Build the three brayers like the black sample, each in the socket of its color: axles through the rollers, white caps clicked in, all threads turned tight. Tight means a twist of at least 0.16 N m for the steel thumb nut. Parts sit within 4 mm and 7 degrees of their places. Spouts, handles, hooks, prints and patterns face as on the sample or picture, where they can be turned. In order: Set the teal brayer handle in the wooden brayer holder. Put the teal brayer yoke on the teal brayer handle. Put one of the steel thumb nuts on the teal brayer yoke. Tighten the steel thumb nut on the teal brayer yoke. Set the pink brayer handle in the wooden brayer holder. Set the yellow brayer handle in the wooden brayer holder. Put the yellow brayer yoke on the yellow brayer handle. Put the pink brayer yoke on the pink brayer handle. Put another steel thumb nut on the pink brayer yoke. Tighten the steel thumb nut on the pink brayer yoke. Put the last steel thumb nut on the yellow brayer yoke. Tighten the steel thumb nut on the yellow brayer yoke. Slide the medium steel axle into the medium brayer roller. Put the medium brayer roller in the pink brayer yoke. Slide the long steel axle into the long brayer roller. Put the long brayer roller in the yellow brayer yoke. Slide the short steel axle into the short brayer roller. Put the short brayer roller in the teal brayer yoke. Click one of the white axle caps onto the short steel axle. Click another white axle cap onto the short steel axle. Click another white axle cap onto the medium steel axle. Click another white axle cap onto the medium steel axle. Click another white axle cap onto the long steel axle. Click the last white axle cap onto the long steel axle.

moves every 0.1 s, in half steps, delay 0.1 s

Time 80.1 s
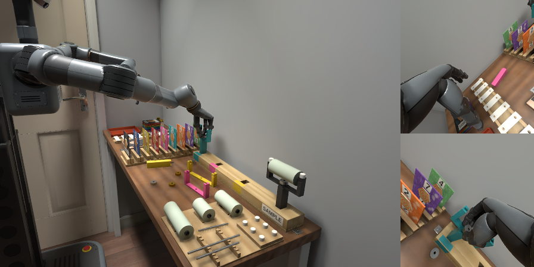C517 R505585535503600496577500564014t511531623i524558624m506565625r487542557e442518443 L424564627501600501405501468096t517513622i529394623m506393625r482393621e315495630

R501500498500498500500
hold
Rt515539480r500501500
hold
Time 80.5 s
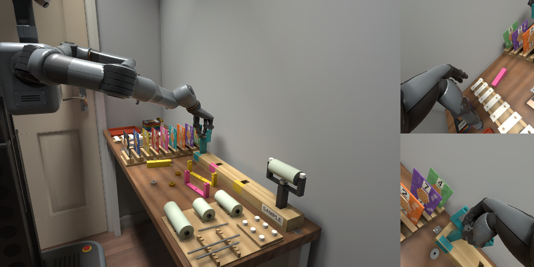C517 R505585535504600496577500564014t513531623i525558624m506565625r486542556e442517443 L424564627501600501405501468096t517513622i529394623m506393625r482393621e316495631

hold
hold
R501500496500500500500t498528485i499485494m500479490
Rt496519490i499483493m500484492
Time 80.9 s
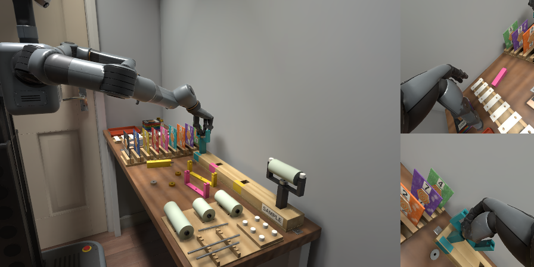C517 R506585536504600496577500564000t527550616i524556623m506557622r486543556e443517443 L425565628500600500405501468096t517513622i529394623m506393625r482393621e315495631

Ri498481492
Rt498519489i498478491m500485493
Ri498477490m500484492
Ri498476490m500483492 L498496496
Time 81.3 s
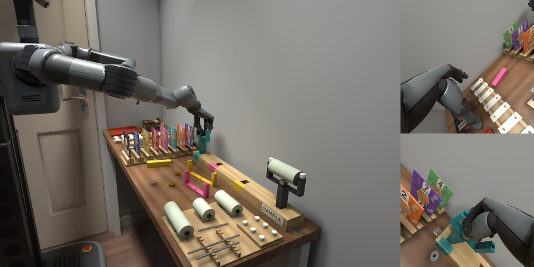C517 R506585536504600497576499565000t524552617i525559625m506556623r486543556e443517443 L425565627500600500405501468096t517513622i529394623m506393625r482393621e315495631

Rt498515491i498479492m500486493r500499501
Rt496499499i499492496m500496497r500498504
Rt493479505i501506500m500508501r500499505
Rt493472505i501511500m500513501r500498507
Rt492470506i501510501m500513502r500499507
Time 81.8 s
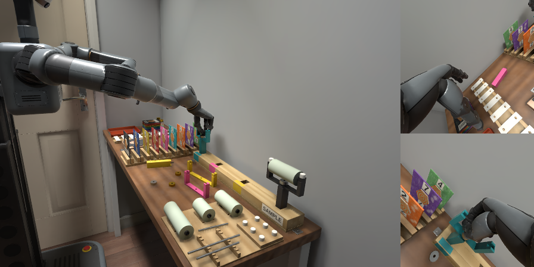C517 R505585536504600497576499565000t523550617i525562625m506559623r487542560e443517443 L425564627500600500405501468096t517513622i529394623m506393625r482393621e316495631

Rt491468506m500508501
Rt491471505i500502500m500502500
Rt492480503 L502500497
R502500501t499500501i500499500m500499500
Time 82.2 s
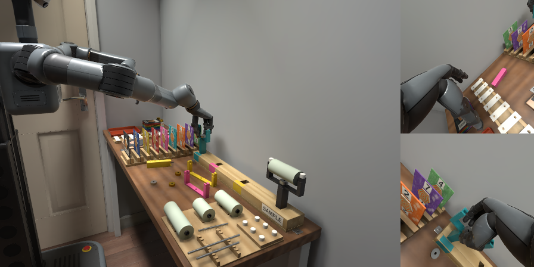C517 R505585534504600496577499564036t515517623i526570626m506569624r487540566e442517442 L425564626501600501405501468096t517513622i529394623m506393625r482393621e316495631

R498498506t502509500 L498502503
R497498508t504512499i500499499 L495500504
Rt503508500i500499499
hold
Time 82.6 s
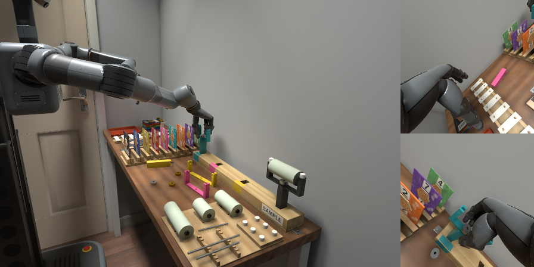C517 R505585535504600496577500564029t516523623i525569625m506568625r487540567e442517443 L424564627501600501405501468096t517513622i529394623m506393625r482393621e315495630

hold
R501500498
R501500496500502500500 L500500500
hold
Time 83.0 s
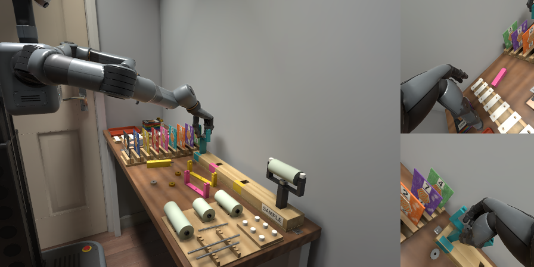C517 R505585535504600496577500564027t517525624i525568625m506568625r487540567e442517443 L424564627501600501405501468096t517513622i529394623m506393625r482393621e315495630

L501500498
hold
hold
R500492500t500497500i500503500m500503500
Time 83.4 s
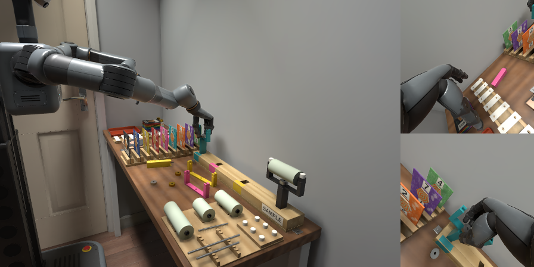C517 R505585535504600496577500564026t517525624i525568625m506568625r487540567e442517443 L424564627501600501405501468096t517513622i529394623m506393625r482393621e316495631

R501482498t500491500i501508500m500509500
R501468498t500489500i501511500m500511500
R498456503m500509500
R492440511502500504500
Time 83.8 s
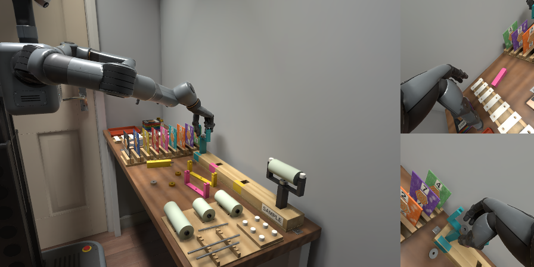C517 R505581535504600497577499564044t517517624i526577625m506577625r487540567e443515442 L424564627501600501405501468096t517513622i529394623m506393625r482393621e316495631

R484432523504500505500
R471432546506500505500t500499500
R457446565508500506500e509482529
R447468580509500509500e509488539
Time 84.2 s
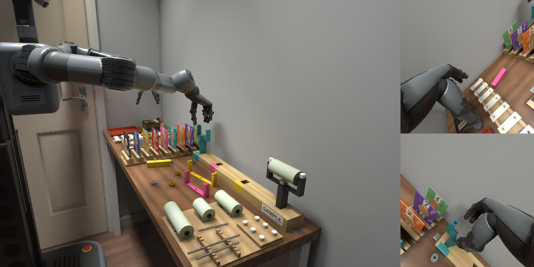C517 R501567542500600500577500563049t517514624i527580625m506580625r487540567e444510445 L424564627501600501405501468096t517513622i529394623m506393625r482393621e316495631

R443492585509500509500
R442512589509502509500
R442522589508502506500
R444532588508500506500
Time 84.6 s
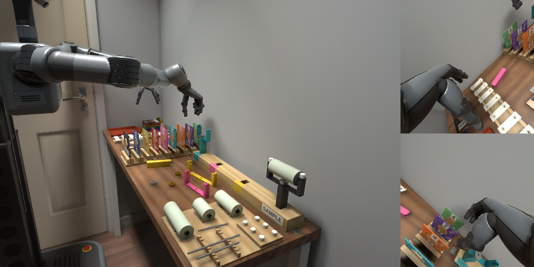C517 R488566560494600506578501563050t517514624i527580625m506580625r487540567e445513456 L424564627501600501405501468096t517513622i529394623m506393625r482393621e316495631

R443538585510500507500
R444544583510500507500e494532562
R446550582510500507500e490532562
R448554578510500507500e485536561
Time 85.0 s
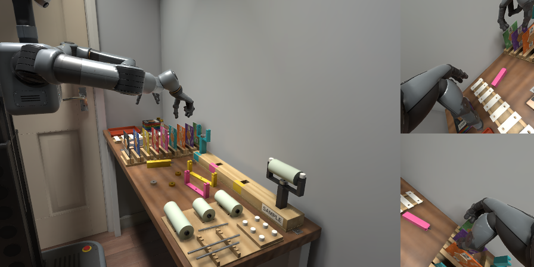C517 R476575579489599512578501563050t517514624i527580625m506580625r487540567e444520470 L424564627501600501405501468096t517513622i529394623m506393625r482393621e316495631

R450560575510502507500 L500500500
R453566572508502506500
R456574567508500506500
R462578556508500506500
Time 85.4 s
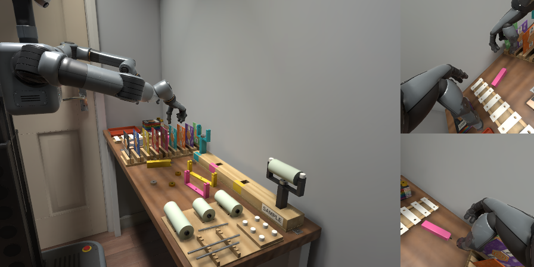C517 R465588595484597518578501562050t517514624i527580625m506580625r487540567e438530483 L424564627501600501405501468096t517513622i529394623m506393625r482393621e316495631

R471578543508502506500
R481564526506502505500
R491544513506500502500e484520518
R498522506
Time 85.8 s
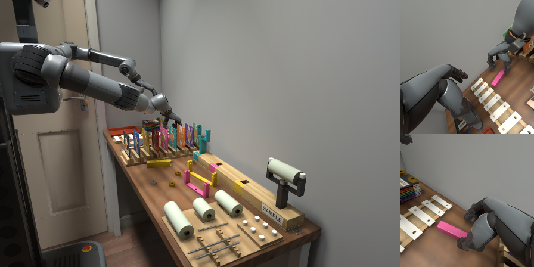C517 R459603603480595523578502562050t517514624i527580625m506580625r487540567e432537490 L424564627501600501405501468096t517513622i529394623m506393625r482393621e316495631

hold
hold
hold
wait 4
R499504502t500505500i500495500m500495500
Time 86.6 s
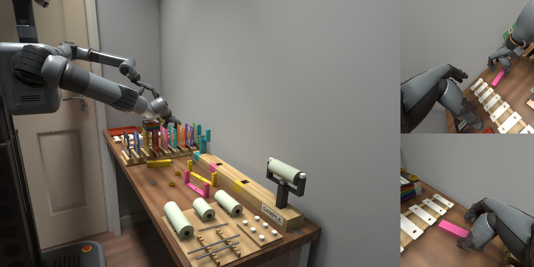C517 R459604604480595524578501562050t517514624i527580625m506580625r487540567e431538490 L424564627501600501405501468096t517513622i529394623m506393625r482393621e316495631

R497510500
R497520500t500505500i500495500m500495500
R500528500t500504500i500495500m500495500
R500530500t500504500i500495500m500495500
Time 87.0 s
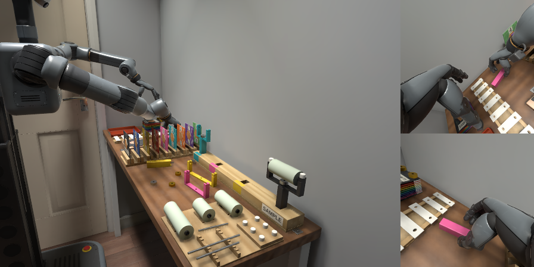C517 R459608604480595524578501562039t517519624i526574625m506574625r487540567e430540491 L424564627501600501405501468096t517513622i529394623m506393625r482393621e316495631

R500526500t500504500i500495500m500495500
R498520499t500505500i500495500m500495500
R500512500t500505500i500495500m500495500
R500506500t500505500i500495500m500495500
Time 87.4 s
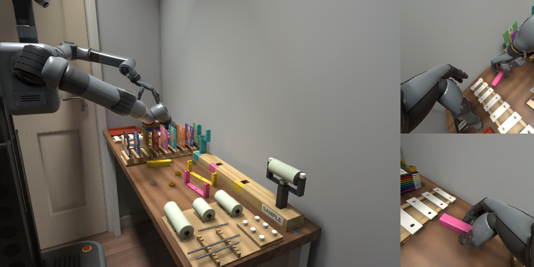C517 R458613604480595524578501562027t517524624i525568625m506568625r487540567e428542493 L424564627501600501405501468096t517513622i529394623m506393625r482393621e316495631

Rt500505500i500495500m500495500
Rt500505500i500495500m500495500
Rt500505500i500495500m500495500
Rt500502499i500499499m500499499
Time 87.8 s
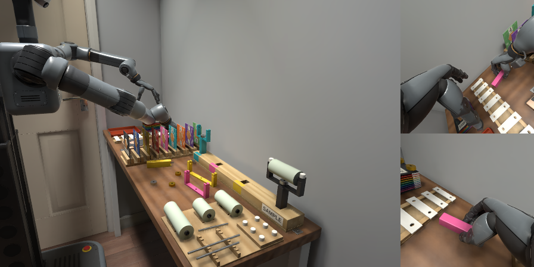C517 R459613604480595524578501562019t517528624i525563625m506563625r487540567e428542493 L424564627501600501405501468096t517513622i529394623m506393625r482393621e316495631

Rt501512496i500495498m500495497r500500499
Rt502523492i499490496m500491495r500500497
Rt503529489i499486495m500487494
R500498500r500500497
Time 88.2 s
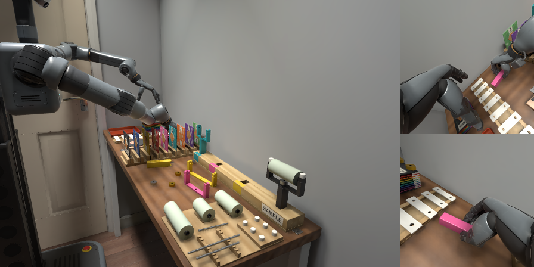C517 R459613604480595524578501562016t517530623i525563624m506563624r487540564e428542493 L424564627501600501405501468096t517513622i529394623m506393625r482393621e316495631

R500492500r500500497
R500480500
R500460497499496494500i499486495r500500497
R503438492497492488500
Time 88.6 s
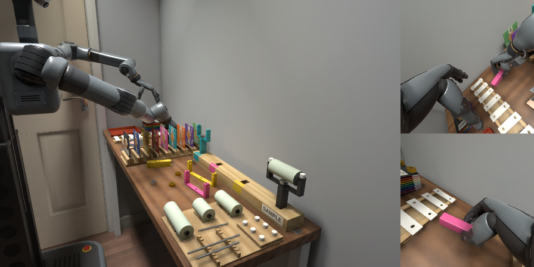C517 R458609604481595524578500563016t517530623i525563624m506563624r487541561e430540491 L424564627501600501405501468096t517513622i529394623m506393625r482393621e316495631

R507418483495488479500r500500497e538456468
R513406475495484476500
R519404464494480474500
R523408455494480471500r500501498
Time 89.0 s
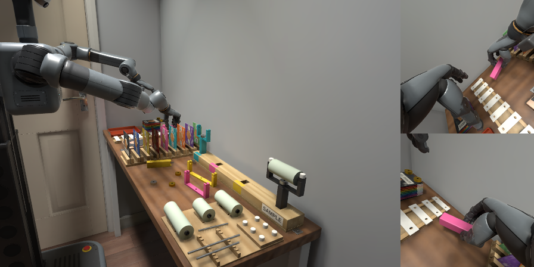C517 R462590599495598519569489571016t517530623i525563624m506563624r487541558e438530483 L424564627501600501405501468096t517513622i529394623m506393625r482393621e316495631

R529414447494480471500e534442440
R534418440493480472500
R535424434493480472500r500502499
R538430431494482471500
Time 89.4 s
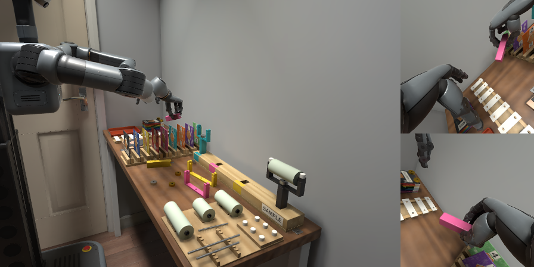C517 R469573586514598515554479581016t517530623i525563624m506563624r487542557e444519469 L424564627501600500405501468096t517513622i529394623m506393625r482393621e316495631

R541436426494482471500
R544442423493480472500e503448421
R543446420493480472500e498448422
R544450419494480471500e492456420
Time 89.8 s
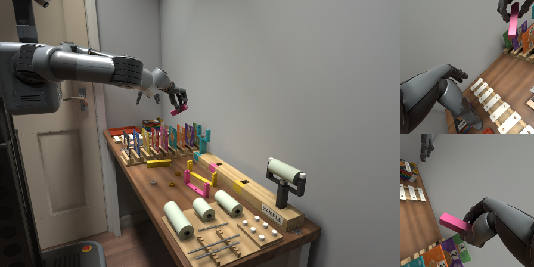C517 R479560570533593515537473589016t517530623i525563624m506563624r486543556e445509452 L424564627501600501405501468096t517513622i529394623m506393625r482393621e316495631

R546456417494482471500
R548462414493482472500
R551466413493480472500
R552474412494480471500
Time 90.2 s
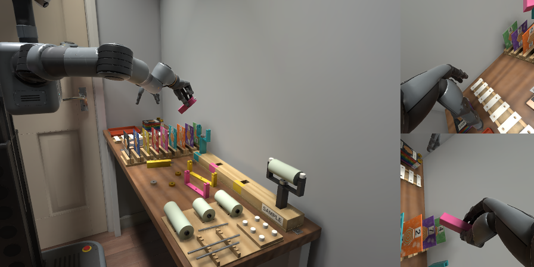C517 R490551552550585517517471594016t517530623i525563624m506563624r486543556e441502435 L424564627501600500405501468096t517513622i529394623m506393625r482393621e316495631

R552482409494482471500
R553488407494482471500
R553496407494482471500
R553508407494482471500
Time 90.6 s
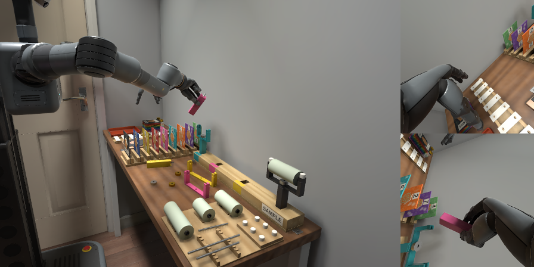C517 R502547533565573522498473596016t517530623i525563624m506563624r486543556e434500421 L424564627501600501405501468096t517513622i529394623m506393625r482393621e316495631

R553522410494480471500
R552534412493480472500
R547550418493482472500
R541564426494482471500
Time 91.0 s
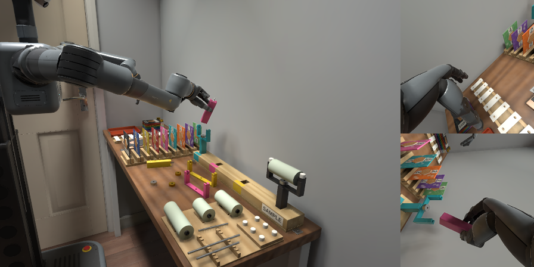C517 R513554515575559529479480596016t517530623i525563624m506563624r486543556e427509413 L424564627501600501405501468096t517513622i529394623m506393625r482393621e316495631

R536580437494482471500
R530590448494482471500
R521600461494482471500
R513602472494482471500
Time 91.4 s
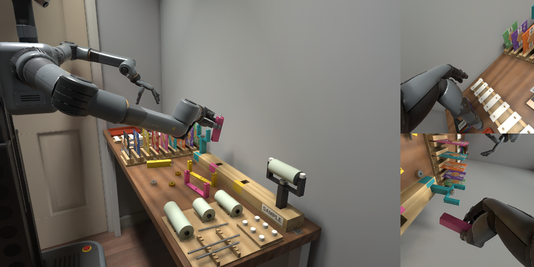C517 R520572503582543538462490592016t517530623i525563624m506563624r486543556e424528413 L424564627501600501405501468096t517513622i529394623m506393625r482393621e316495631

R507592483496484475500
R504574491497488480500
R502548497
R500524500498498496500
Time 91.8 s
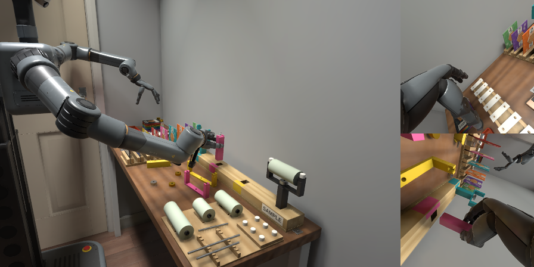C517 R521588501583532545453498588016t517530623i525563624m506563624r486543556e422540418 L424564627501600501405501468096t517513622i529394623m506393625r482393621e316495631

R499508502
hold
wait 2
R502500501
R503504500497500500500
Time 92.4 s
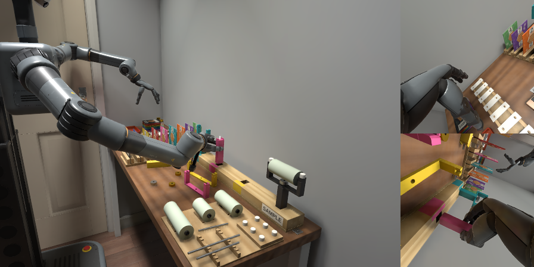C517 R521589501583532545453499588016t517530623i525563624m506563624r486543556e422541419 L424564627501600501405501468096t517513622i529394623m506393625r482393621e316495631

R501508498497498500500
R500510500
R499510502
R500510500
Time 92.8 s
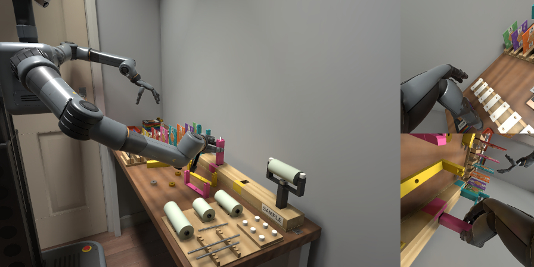C517 R521591501583533545452500588016t517530623i525563624m506563624r486543556e423541420 L424564627501600501405501468096t517513622i529394623m506393625r482393621e316495631

R500512500t504526490i499485495
R500512500
R500510500
R500510500
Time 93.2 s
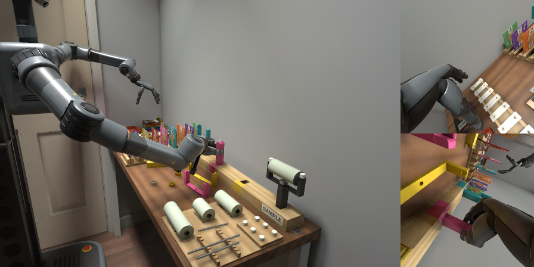C517 R521593501583533546452500588016t517530623i525563624m506563624r486543556e423543421 L424564627501600501405501468096t517513622i529394623m506393625r482393621e316495631

R500512500
R500512500
R500512500
R500512500
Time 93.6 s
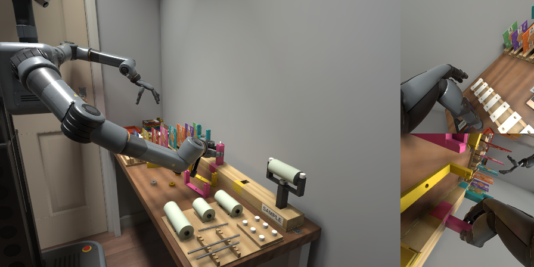C517 R521596501583533546452500588016t517530623i525563624m506563624r486543556e423544422 L424564627501600501405501468096t517513622i529394623m506393625r482393621e316495631

R500512500
R500510500
R500510500
R500510500
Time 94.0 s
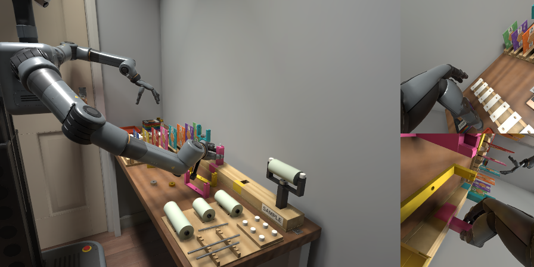C517 R521598501583533546452500588016t517530623i525563624m506563624r486543556e423545423 L424564627501600501405501468096t517513622i529394623m506393625r482393621e316495631

hold
R500502500
hold
hold
Rt502514496i499492498m500493498
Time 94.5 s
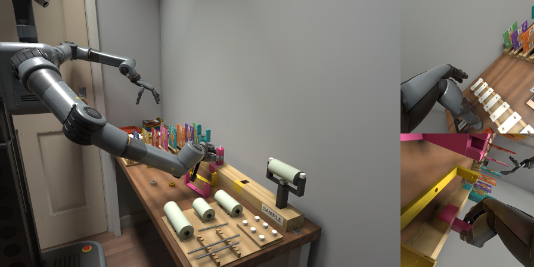C517 R521599501583533546452500588016t517530623i525563624m506563624r486543556e423546423 L424564627501600501405501468096t517513622i529394623m506393625r482393621e316495631

R500500500t499500500i500499500m500499500
Rt500499500i500501500m500501500
Rt500499500i500502500m500502500
Rt500499500i500502500
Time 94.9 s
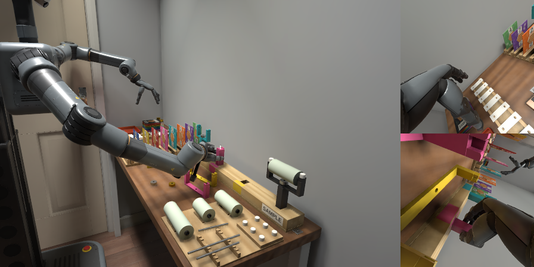C517 R521599501583533546452500588020t517528623i525564625m506564625r486543556e423546423 L424564627501600501405501468096t517513622i529394623m506393625r482393621e316495631

Rt500498500i500503500m500503500
Rt500492500i501508500m500508500r500498504
Rt500493500i501507500m500507500r500497506
Rr500498507
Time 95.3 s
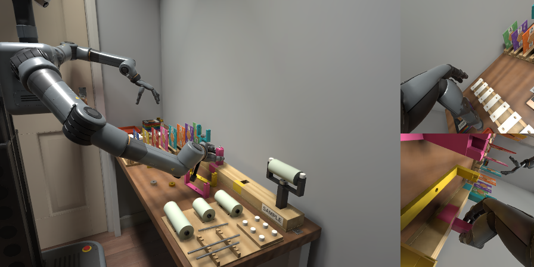C517 R521599501583533545452500588032t517522624i526571625m506571625r487541559e423546423 L424564627501600501405501468096t517513622i529394623m506393625r482393621e316495631

Rr500499506
Rr500500505
hold
hold
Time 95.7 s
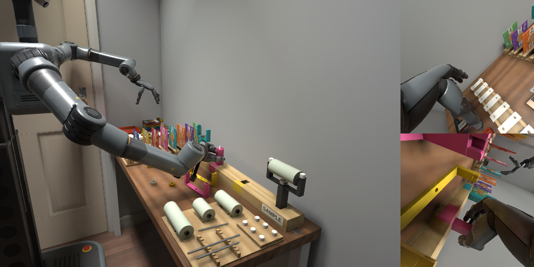C517 R521599501583533545452500588036t517520623i526573625m506572625r487540566e423546423 L424564627501600501405501468096t517513622i529394623m506393625r482393621e316495631

hold
R495496496
R489492495
R483484490
R477478488
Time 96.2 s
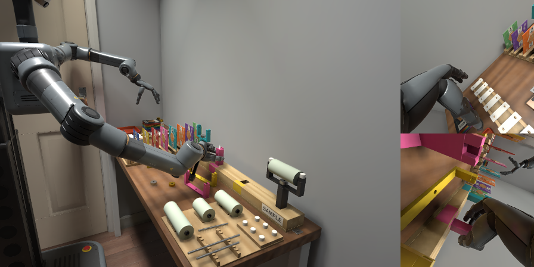C517 R519597500583533545452500588036t517520623i526573625m506572625r487540566e421545420 L424564627501600501405501468096t517513622i529394623m506393625r482393621e316495631

R469478482
R464480481
R466488482
R475494487
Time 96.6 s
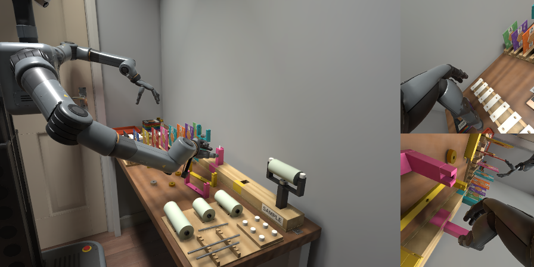C517 R512594496583533545452500588036t517520623i526573625m506572625r487540566e416542412 L424564627501600501405501468096t517513622i529394623m506393625r482393621e316495631

R488498493
hold
R500500500
hold
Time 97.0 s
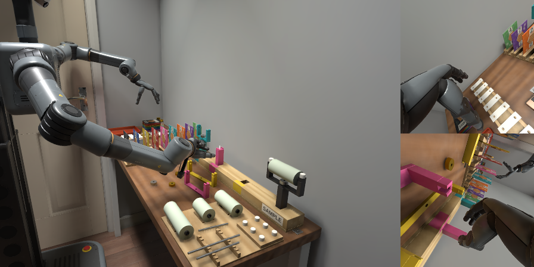C517 R511593495583533545452500588036t517520623i526573625m506572625r487540566e415542411 L424564627501600501405501468096t517513622i529394623m506393625r482393621e316495631

L500498500
R500490500e504484498 L500488500e500490500
R500474500e504468498 L500472500e500474500
R500458500e501458498 L500460500e500462500
R498454499e498456499 L498454499e500458500
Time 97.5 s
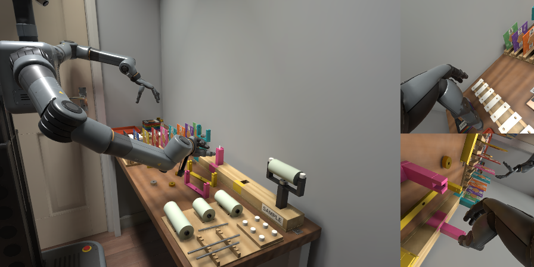C517 R511589496583533545452500588036t517520623i526573625m506572625r487540566e415536410 L425560627501600501405501468096t517513622i529394623m506393625r482393621e316490630

R498458499e500458500 L498458499e500458500
R500472500e500470503 L500472500e500468500
R500490500
hold
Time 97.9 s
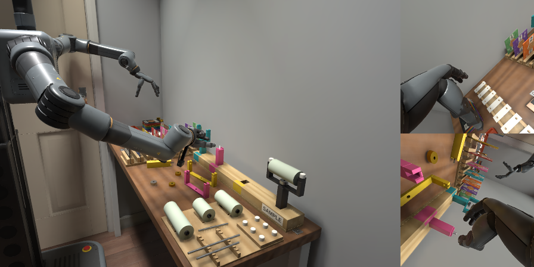C517 R511582495583533546452500588036t517520623i526573625m506572625r487540566e415530411 L424553627501600501405501468096t517513622i529394623m506393625r482393621e316484631

hold
hold
hold
B500500499
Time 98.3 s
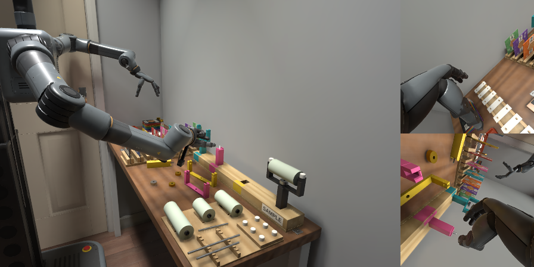C517 R511582495583533545452500588036t517520623i526573625m506572625r487540566e415530411 L425553627501600501405501468096t517513622i529394623m506393625r482393621e316484631

B500500495
B500500488
B500500480
B500500472
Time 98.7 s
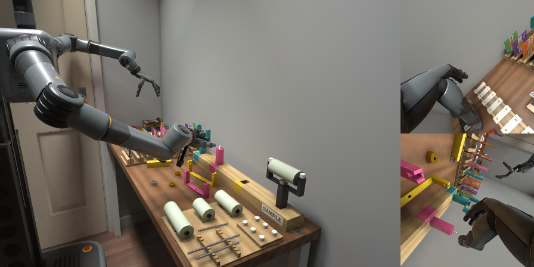C517 R511582492584533544454500589036t517520623i526573625m506573625r487540566e412530408 L427553625501600500405501470096t517513622i529394623m506393625r482393621e319484631

R500500497 B500500465
R500500497 B500500458
R500500497 L501500498 B500500452
B500500446
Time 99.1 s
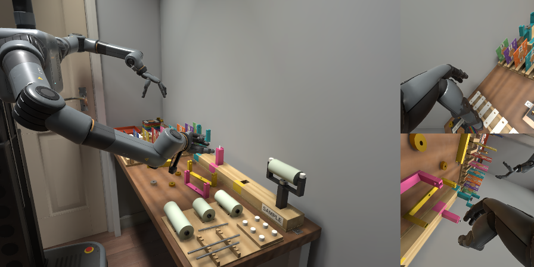C517 R508582472588533534463500593036t517520623i526573625m506573625r487540566e401530399 L440553614501600500402501481096t517513622i529394623m506393625r482393621e335484631

L501498498 B500500441
R500500497 B500500435
L500498497 B500500430
L500500497 B500500426
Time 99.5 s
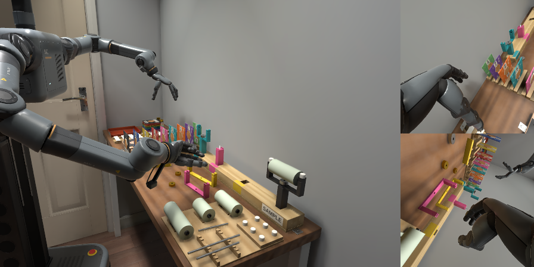C517 R500582440593533518481500598036t517520623i526573625m506573625r487540566e380530387 L459553592501600500400501499096t517513622i529394623m506393625r482393621e360484628

B500500423
B500500419
B500500417
R498498499 B500500415
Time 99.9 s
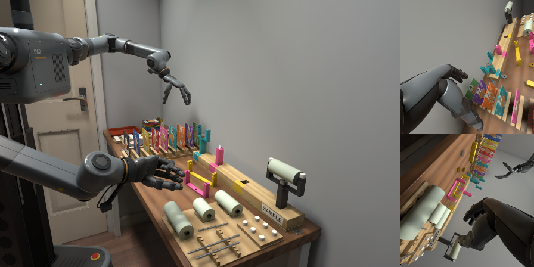C517 R482582402594533496504500600036t517520623i526573625m506573625r487540566e352530378 L476553559501600500402501522096t517513622i529394623m506393625r482393621e389484617

B500500414
B500500413
B500500414
B500500415
